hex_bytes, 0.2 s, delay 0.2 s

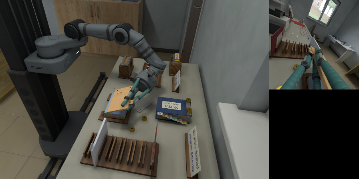R -31 526 549, -53 18 -83, -40 -91 6, 14. Base. Camera 655, 1 62 78, 100 -2 0

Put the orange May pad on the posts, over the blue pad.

6FE71077673981866EFFA800800800
